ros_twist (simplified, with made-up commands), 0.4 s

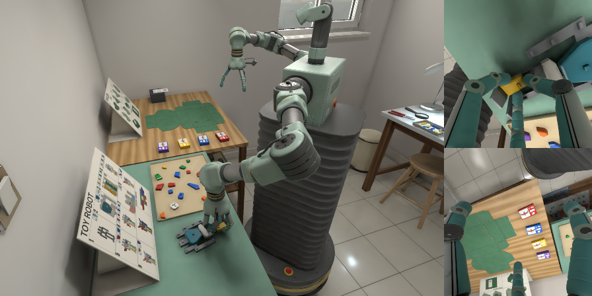R 441 -101 310, 0 0 -100, 0 100 0, 142, tips 0 -82 147, 71 41 147, -71 41 147. L 124 549 28, -3 -4 -100, 46 89 -5, 24, tips 0 18 146, 18 -11 147, -18 -11 146. Base. Camera -230 1049 748, 47 -70 -54, -83 -55 -1

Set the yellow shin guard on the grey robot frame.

right_twist: {linear: {x: 0.000, y: 0.000, z: 0.000}, angular: {x: 0.00, y: 0.00, z: 0.00}}
right_gripper: {position: 0.142}
right_thumb: {thumb_x: 0.000, thumb_y: 0.000, thumb_z: 0.000}
right_index: {index_x: 0.000, index_y: 0.000, index_z: 0.000}
right_middle: {middle_x: 0.000, middle_y: 0.000, middle_z: 0.000}
left_twist: {linear: {x: 0.000, y: 0.000, z: 0.000}, angular: {x: 0.00, y: 0.00, z: 0.00}}
left_gripper: {position: 0.031}
left_thumb: {thumb_x: 0.000, thumb_y: 0.014, thumb_z: 0.001}
left_index: {index_x: 0.016, index_y: -0.008, index_z: 0.004}
left_middle: {middle_x: -0.018, middle_y: -0.006, middle_z: 0.003}
cmd_vel: {linear: {x: 0.000, y: 0.000}, angular: {z: 0.000}}
